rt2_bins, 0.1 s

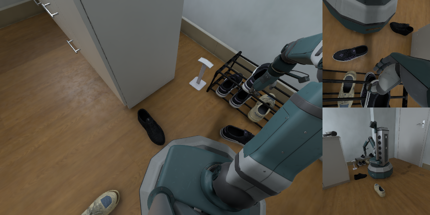R 543 -148 357, 32 -53 -79, -39 69 -61, 44, tips 15 17 124, 21 76 126, 4 76 125. Base. Head 20 63. Camera -1 194 948, 43 15 -89, 34 -94 0

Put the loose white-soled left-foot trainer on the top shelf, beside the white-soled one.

0 115 129 114 128 129 114 139 128 128 128 128 128 128 128 128 128 128 128 128 128 128
